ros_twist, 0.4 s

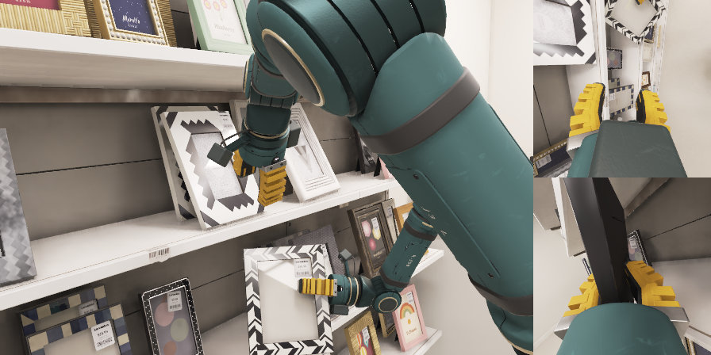R 671 -260 976, 68 72 17, 71 -57 -41, 7. L 554 34 1265, 49 -38 -78, -80 15 -57, 47. Camera 51 633 1376, 62 -77 -13, -78 -63 -2

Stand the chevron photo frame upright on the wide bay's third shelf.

right_twist: {linear: {x: 0.188, y: -0.012, z: -0.011}, angular: {x: 0.00, y: 0.00, z: 0.00}}
right_gripper: {position: 0.006}
left_twist: {linear: {x: 0.000, y: 0.000, z: 0.000}, angular: {x: 0.00, y: 0.00, z: 0.00}}
left_gripper: {position: 0.046}
